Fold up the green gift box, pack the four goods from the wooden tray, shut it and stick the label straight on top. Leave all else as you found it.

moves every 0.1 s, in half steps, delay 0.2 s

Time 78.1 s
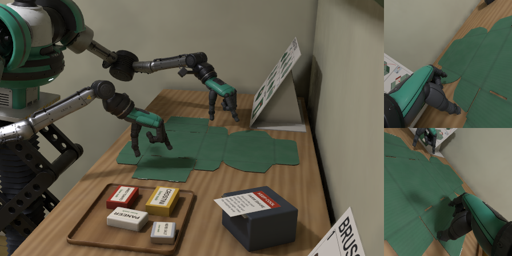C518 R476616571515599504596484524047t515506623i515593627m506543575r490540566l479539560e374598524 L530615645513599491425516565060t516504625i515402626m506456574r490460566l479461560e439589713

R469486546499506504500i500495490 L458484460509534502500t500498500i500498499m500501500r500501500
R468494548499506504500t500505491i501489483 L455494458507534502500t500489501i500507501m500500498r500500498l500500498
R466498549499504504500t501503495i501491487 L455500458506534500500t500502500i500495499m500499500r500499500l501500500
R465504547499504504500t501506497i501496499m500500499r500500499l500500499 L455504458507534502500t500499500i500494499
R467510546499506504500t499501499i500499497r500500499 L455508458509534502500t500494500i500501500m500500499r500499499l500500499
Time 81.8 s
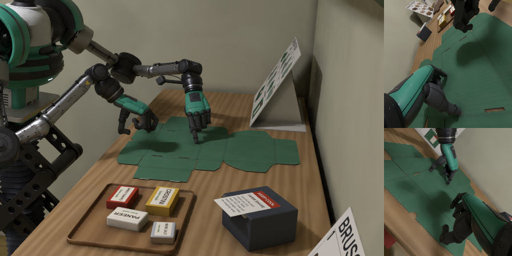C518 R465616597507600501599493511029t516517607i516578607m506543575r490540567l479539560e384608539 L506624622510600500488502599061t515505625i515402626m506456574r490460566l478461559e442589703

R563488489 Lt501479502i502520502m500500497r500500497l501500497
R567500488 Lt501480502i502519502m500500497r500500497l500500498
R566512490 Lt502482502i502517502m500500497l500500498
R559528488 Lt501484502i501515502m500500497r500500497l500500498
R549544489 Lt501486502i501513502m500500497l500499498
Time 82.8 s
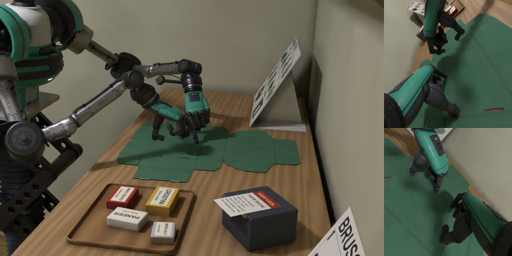C518 R489620593507600501599493512029t516517607i516578607m506543575r490540567l479539560e398606545 L505624622510600499489502599058t514503625i513404626m506456566r490459558l479460553e442589703

R472472504 Lt501487502i501512502m500499499
R455458508t499496503i499503503 Lt501488502i501511502r500498499
R449462510e485498483 Lt501489501i501510501
R440476500t499495506i499504506 Li502511501
R429488484i500503505 Lt502486502i502513502
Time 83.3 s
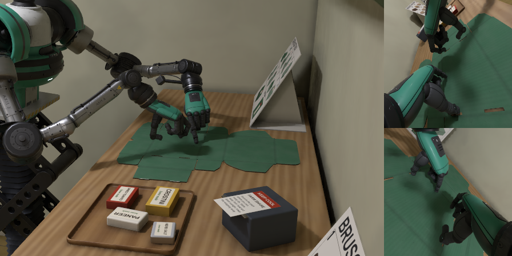C518 R487618594507600501599493512030t515516607i516578608m506543575r490540567l479539560e396606544 L505624622510600499489502599058t514503625i513404626m506455563r490458556l478459551e442589703

R432502457499500504500t500496506i500504507 Lt502488502i502512502
R451512428498500509500t500497505i500504506 Lt501490501i501509501
R476518413499500511500t501497505i500504506 Lt501491501
R495518414499500513500t501497507i500502506 Li502509501
R505514434i500502504 Lt502492501i502507501
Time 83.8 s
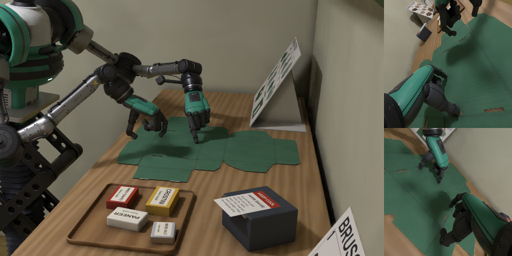C518 R472615589507600501599493511040t514510615i515585617m506543575r490540567l479539560e384605535 L505624622510600499489502599058t514503625i514404626m506455562r490457556l478458551e442589703

R505506465500500506500 Lt502494501i502505501m500500501r500500501
R504504491 Lt501495501i501504501m500501502r500501502l501500501
Rt499498500 Lt501497501i501502501m500501504r500502503l501501502
Lt501498501m500501504r500502503l501501503
Rt500499500 Lt501499500i501501500m500500504r500501504l500501503
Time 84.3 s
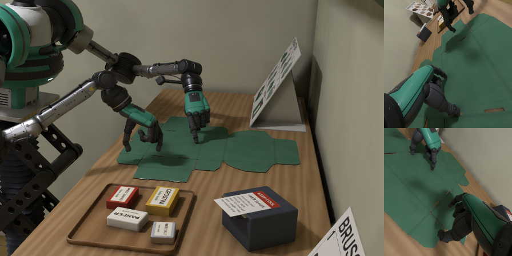C518 R470618574500600500599500511045t515506623i515589624m506543575r490540567l479539560e379601528 L505624622510600499489502599059t514504625i514403625m506455563r490457557l478459551e442589703

Lt501497500i501502500m500500503l500501503
R506502498 Lt501494501i501505501m500500501r500500501l500500501
R508504498 Lt501495501i501504501r500500499
Lt501497501i501503501r500500499
Li501502501
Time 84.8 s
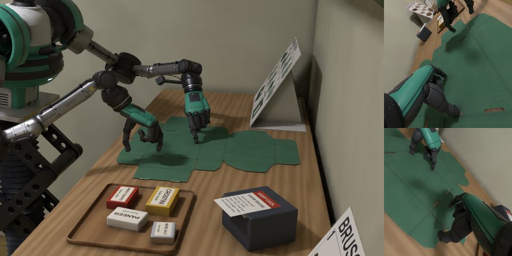C518 R470618574500600500599500511047t515505623i515589624m506543575r490540567l479539560e379601529 L505624622510600499489502599059t514504624i513403625m506456569r490459561l478460555e442590703

Lt501498500i501501500m500500501r500500501l501500501
Lt501499500m500500502r500500502
R501500504t500500499i500498497 Lt501496501i501503501
R487490527499500498500t500505493i500492488 Lt501497501i501502501
R470478556501500496500t501511485i501490485 Lt501498501
R458480580500500494500t501513492i501495499m500500499r500500499l500500499 Ll500501501
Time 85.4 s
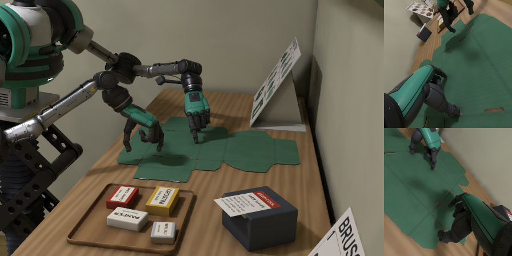C518 R470618574500600500599500511045t515505622i515587622m506543575r490540567l479539560e380602529 L505624622510600499489502599059t514504624i513404626m506456570r490459562l479460556e442590703

R455494585501500496500t499499498i500501499 Lt502496501i502503501
R456520581501498496500t500500495i501499495 Lt502494501i502505501m500500499r500500499l500500499
R462542571501498496500t500503498i501494496m500500499r500500499 Lt502493501i502506501m500500497r500500497l500499498
R474552549t500499498i500501498m500500501r500500501 Lt501493501
R488552524501500498500t500499501i500499499m500500501r500500501 Lm500500497r500500497l500499498
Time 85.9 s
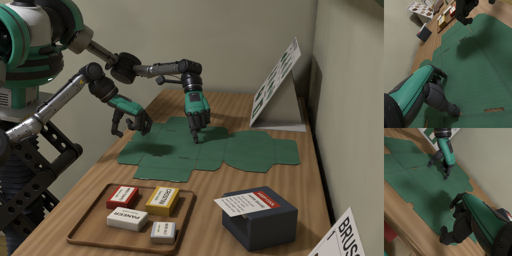C518 R459617593505600500599495512032t516515610i516579610m506543574r490540566l478539559e379606534 L506624622510600499489502599059t514503625i514404626m506456570r490459562l479460556e442589703

R500548506t500506499i501493496m500500498r500500498l501500499 Lt501495501i501505501m500500498r500499498l500499498
R504544499t500501498i500500499m500501500r500500499l501500501 Lt501496501i501504501
R506530498t500500497i499502499r500500501 Lt501497501i501503501m500500501r500500501l501500500
R508516498m500500501r500500501 Lt501497500l501501501
R520506497t500498499 Lt501496501m500500502
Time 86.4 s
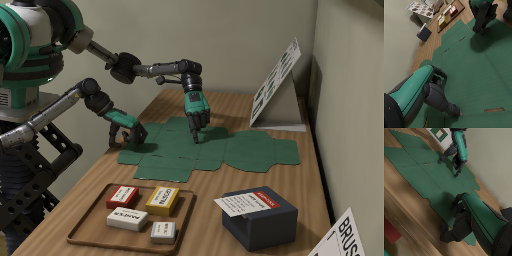C518 R456628598506600501599494512026t516518609i516575608m506544573r490540565l479539559e372608536 L505624622510600499489502599059t514504625i514404626m506456566r490458558l478459553e442589703

R531504493i500501500 Lt501493501i501506501
R529504494 Lt502494501i502506501m500500499r499500499
Ll500499499
R512504497 Li502505501m500500498r500499499
Lt502496501i502504501
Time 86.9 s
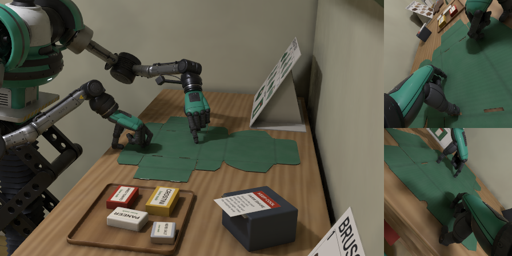C518 R460629598506600501599494512031t516514607i516578607m506544574r490540566l479539560e374608537 L505624622510599499489502599058t513503625i513403626m506456568r490459560l479460554e442589703

Rt499502499 Lt502497501i502503501m500500501r500500501l500501501
R508502498t499503499 Lt502498500i502502500m500500502r500501502
R506496500 Lm500500503r500501503l500501502
R507488502t499504498 Li502502501
R509480502 Lm500500502l501500502
R512474499 Lt501499501i502502501r500500501
R514472498 Lm500500502r500500501
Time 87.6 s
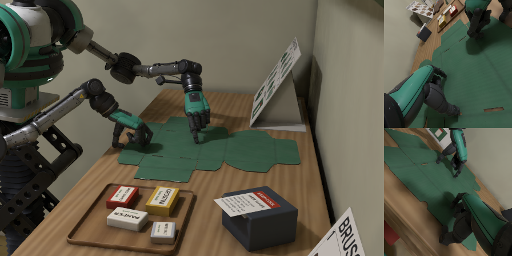C518 R460627598506600501599494512030t516515607i516578607m506544574r490540566l479539560e375609537 L506624622510599499489502599059t514504624i513402625m506456569r490459562l478460555e442590703

R518468497t500498500 Li502501500r500500502l500500501
R522464496t500498501 Lm500500502
R528460496t500498501
R536462494 Ll500501501
R543466492
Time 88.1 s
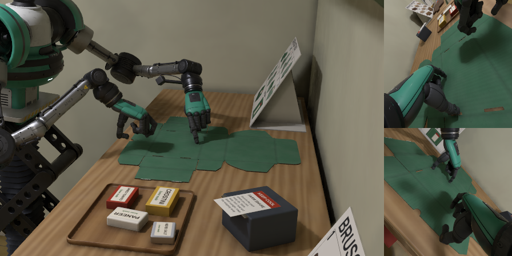C518 R463619597507600501599493512029t516517607i516578607m506544574r490540566l479539560e380608538 L506624622510600500489501599059t514504625i513402625m506456572r490459564l479460557e442589703

R552470492 Lt501500500
R558478492 Lm500500501
R566488490 Lr500500501
R567500488
R565512488
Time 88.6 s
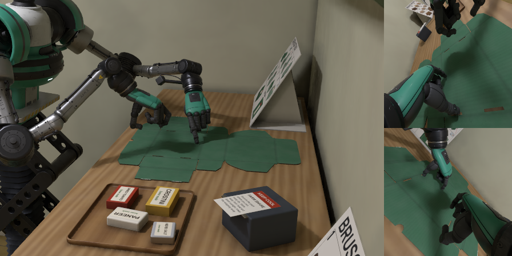C518 R473612596506600501599494512030t516516607i516578607m506544574r490540566l479539560e392607542 L506624622510599500489501599060t514504625i513402625m506456572r490459564l478461558e442589703

R557526488 Ll501500501
R547544491
R539552489
R533548491
R528534494
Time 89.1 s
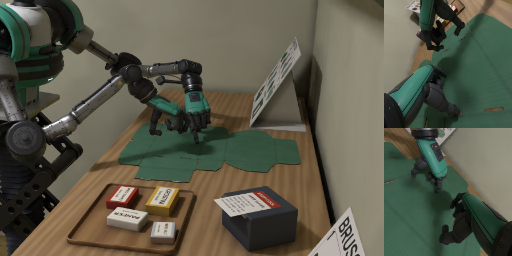C518 R488616594506600501599494512030t516516607i516578607m506544574r490540566l479539560e398605544 L506624622510600500489502599060t514504625i513402625m506456573r490459565l479461559e442589703

R518520497
R500500500
R474474505e492498488
R455460508t499497503i499503504e487498483
R447462511
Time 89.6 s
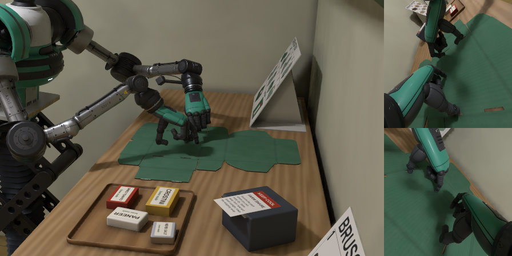C518 R492622593506600501599494512030t516516607i516578607m506544574r490540566l479539560e398606545 L506624622510600500489502599060t514504625i513402625m506456573r490459565l479461559e442589703

R440474502t499496504i499503504
R430486486t500497504i500503505
R431500459t500495507i500504507
R448512431500500506500t500496506i500504506
R472518414499500511500i500503504
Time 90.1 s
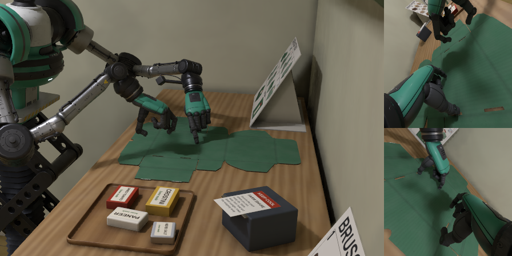C518 R478615593507600501599493512036t515512612i515582613m506544574r490540566l479539560e392606540 L506624622510600500489502599060t514504625i513402625m506456573r490459565l479461559e442589703

R492518413499500513500t500497506i500504506
R504514432499500511500
R504508463
R503504489
Rt500499501
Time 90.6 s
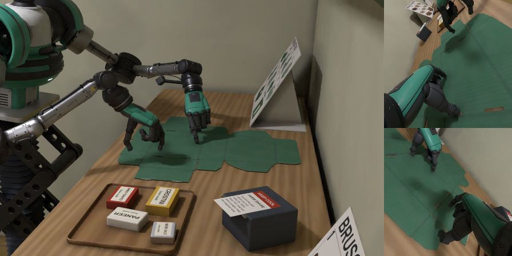C518 R471618574500600500599500512046t515506622i515590624m506544574r490540566l479539560e380602529 L506624622510600500489502599060t514504625i513402625m506456573r490459565l479461559e442589703

hold
R501500504t500500499i500497497
R487490528499500498500t500505493i500492488
R470478556501500496500t501511484i501489484
R457480578501498496500t502512493i501496500l500500499
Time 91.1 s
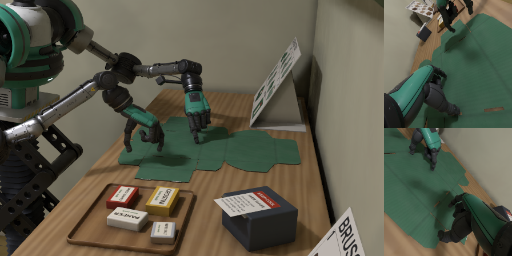C518 R470618574500600500599500512045t515506622i515587622m506544574r490540566l479539560e380602529 L506624622510600500489502599060t514504625i513402625m506456573r490459565l479461559e442589703

R455494583501498496500t500499498i500501499
R458520580501498496500t500500495i501499495
R463542568501500496500t499503499i500494496m500500499r500500499
R475554546t499498499i499501498m500500501r500501500
R488552524501498498500t499500500i500500499m500500501r500500501
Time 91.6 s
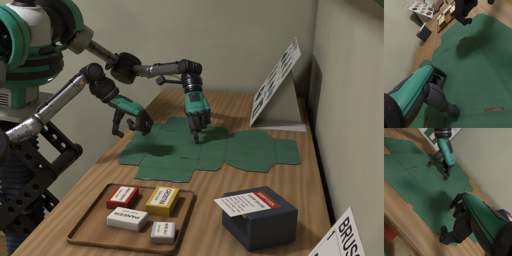C518 R460617592505600501599495513031t516515610i516578610m506544574r490540566l479539559e379606534 L506624622510600500489502599060t514504625i513402625m506456573r490459565l479461559e442589703

R500548506t500506498i501494496m500500499r500500499l500500499
R504542499t500499498i500500498m501500500r500500501l500500501
R506530498500500500500t501501498i501498498m500500499r499500500
R506514498t501497498i500504500m500500501r500500501
R518508497t501499498i500502500
